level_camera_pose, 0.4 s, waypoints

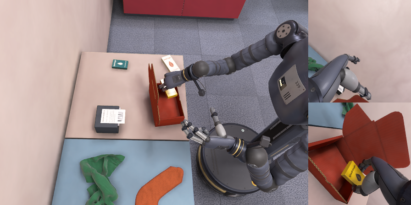R 130 1007 676, -15 91 38, -93 0 -36, 47, tips 15 14 124, 24 76 126, 7 76 125, -10 43 56, -22 42 51. L 189 700 354, -50 -9 86, 85 13 51, 96, tips 15 12 123, 24 -105 124, 6 -106 125, -10 -40 66, -21 -39 60. Base. Camera 1134, 5 86 50, 100 -6 0
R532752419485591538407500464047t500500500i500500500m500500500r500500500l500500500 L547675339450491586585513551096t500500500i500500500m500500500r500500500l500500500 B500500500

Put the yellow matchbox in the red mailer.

R535753408493591540401500483033t501517498i499492499m500491498l501499500 L547675339450491586585514551096i499500500l501500500
